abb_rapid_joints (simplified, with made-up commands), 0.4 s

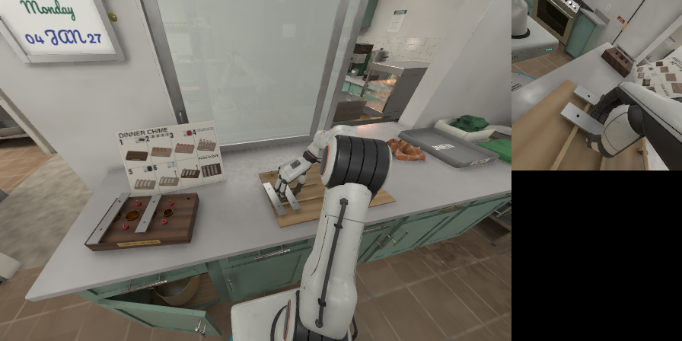R joints 28 27 91 -1 103 -164, 537 -139 954, -1 2 -100, -7 100 2, 31, tips 21 38 176, 33 90 178, 9 90 178, -14 57 90, -30 56 81. Torso joints 486. Base. Camera 25 137 1563, 75 -17 -64, -21 -98 0
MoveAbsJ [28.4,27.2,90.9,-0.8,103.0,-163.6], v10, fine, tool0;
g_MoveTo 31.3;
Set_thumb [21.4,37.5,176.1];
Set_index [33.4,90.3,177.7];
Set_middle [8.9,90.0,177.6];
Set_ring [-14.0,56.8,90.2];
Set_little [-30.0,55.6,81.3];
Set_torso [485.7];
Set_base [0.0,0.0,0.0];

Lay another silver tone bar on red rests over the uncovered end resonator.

MoveAbsJ [28.4,27.0,90.8,-1.0,103.4,-163.6], v10, fine, tool0;
g_MoveTo 16.3;
Set_thumb [25.4,76.5,163.1];
Set_index [30.4,70.3,171.7];
Set_middle [8.0,71.0,169.6];
Set_ring [-13.9,57.8,83.8];
Set_little [-29.8,57.5,75.9];
